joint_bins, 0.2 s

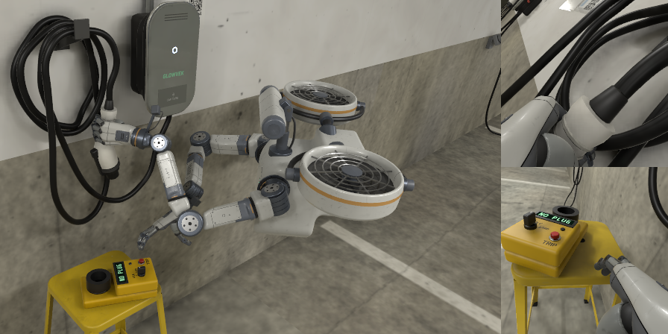R joints 79 20 -103 109 -148 48 -78, 397 127 686, -11 44 -89, 94 33 5, 96, tips 15 -36 107, 21 130 107, 4 131 108, -13 131 105, -31 125 83. L joints 69 13 -30 93 7 -59 113, 635 38 1111, 68 -73 -1, -72 -67 -15, 0, tips 15 -40 121, 21 -48 124, 4 -42 121, -12 -47 122, -28 -58 109. Torso joints 363. Camera 264 1474 1770, -8 -88 -48, -99 2 12

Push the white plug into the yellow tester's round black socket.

128 128 128 128 128 127 128 255 128 128 128 128 128 128 128 128 128 128 128 128 128 128 128 152 131 134 119 146 117 117 0 128 128 128 128 128 128 128 128 128 128 128 128 128 128 128 128
